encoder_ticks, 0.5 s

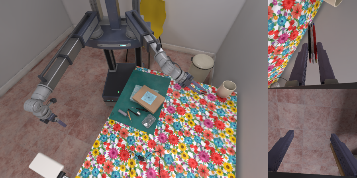R joints 7 157 190 0 -90 11, 792 -262 796, 0 0 -100, 31 95 0, 80. L joints 25 57 78 -52 -54 11, 599 593 915, 27 82 -50, -43 57 70, 18. Torso joints 545. Camera 1059 285 1598, -56 -10 -82, -8 99 -6
2128,157,190,2046,1022,2176,80,2334,57,78,1459,1439,2171,18,545

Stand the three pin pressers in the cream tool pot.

2128,157,190,2046,1022,2176,80,2521,59,79,1555,1614,2443,14,545
